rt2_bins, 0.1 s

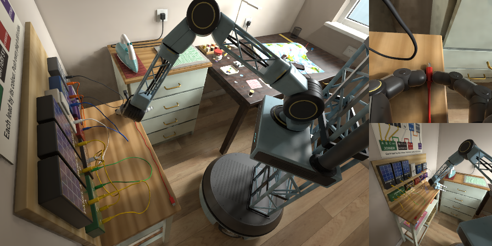R 854 87 748, 54 -53 -65, -67 -74 4, 9, tips 0 -19 157, 30 123 159, 0 13 160, -30 124 157. Base. Camera 335 702 1519, 18 -64 -75, -92 -37 10

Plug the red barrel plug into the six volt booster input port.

0 128 128 128 128 128 128 252 128 129 129 128 128 128 128 127 128 128 128 128 128 128 128
